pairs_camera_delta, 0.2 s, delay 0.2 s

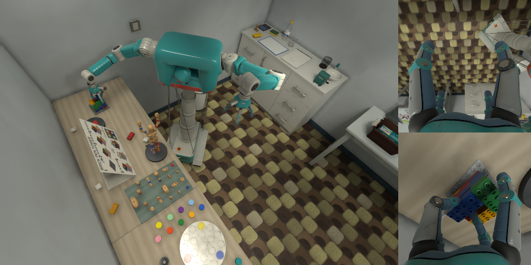R -813 -288 1591, -7 55 83, -75 52 -40, 25, tips 0 -19 122, 75 0 122, 0 19 123, -85 0 117. L 205 -106 1042, -7 54 84, -98 -21 5, 126, tips 0 73 123, 73 0 123, 0 -73 123, -73 0 123. Base. Camera 1321, 7 -54 -84

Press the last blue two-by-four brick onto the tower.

R: position x=+0 y=+5 z=+8 rotation rx=+0.1 ry=+0.1 rz=+0.0 grip=-15 thumb thumb_x=+0 thumb_y=+25 thumb_z=-15 index index_x=+0 index_y=+0 index_z=+0 middle middle_x=+0 middle_y=-35 middle_z=-26 ring ring_x=+0 ring_y=+0 ring_z=+0 | L: position x=+0 y=+0 z=+0 | base forward=+0 left=+0 turn_left=+0.0
